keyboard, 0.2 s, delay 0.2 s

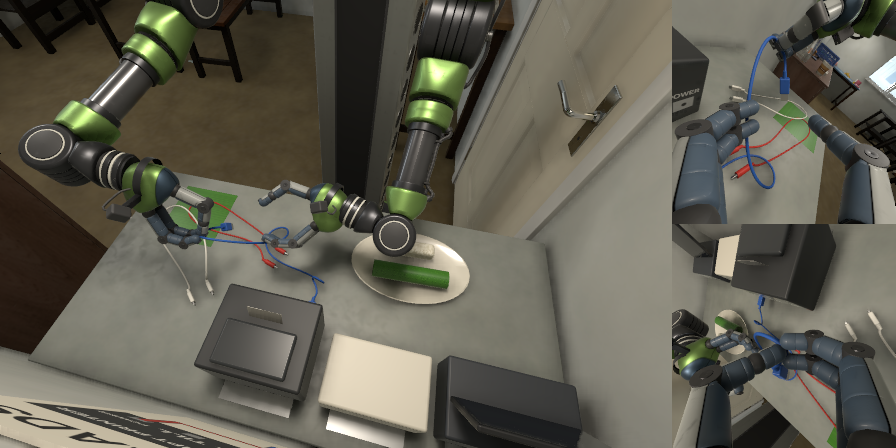R -228 468 284, 58 73 -36, -81 55 -18, 0, tips 0 -7 130, 12 5 131, -12 5 131. L -126 495 340, -97 24 -6, -17 -47 86, 52, tips 0 35 145, 12 -34 146, -12 -34 146. Base. Camera 635, 0 83 55, 100 0 0

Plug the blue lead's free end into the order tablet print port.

L> a25 r6 s8 q1 x12 thumb 0 -3 0 index 0 3 0 middle 0 3 0
